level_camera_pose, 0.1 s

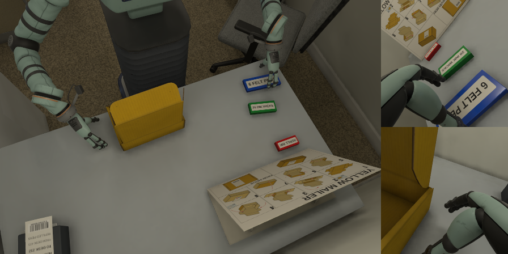R -257 895 336, 46 87 17, 36 0 -93, 81, tips 13 -11 103, 18 89 104, 4 90 106. L 352 902 591, 0 100 0, -27 0 96, 81, tips 13 9 104, 18 -87 105, 3 -88 105. Base. Camera 1760, 6 93 38, 100 -6 0
R436724334546587517536500407081t500500500i500500500m500500500 L588726398500600500473500596081t500500500i500500500m500500500 B500500500

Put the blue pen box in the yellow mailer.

Rm499500500 L588728398t500499500
